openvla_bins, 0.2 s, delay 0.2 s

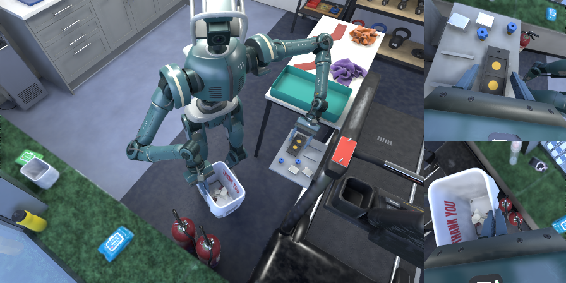R -26 204 1023, 27 82 51, -85 45 -28, 5. L 434 6 1261, -38 86 33, -81 -48 32, 70. Base. Camera 1990, -2 -55 -83

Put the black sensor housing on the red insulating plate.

128 128 128 128 128 128 10 128 128 128 128 127 127 151 128 128 128
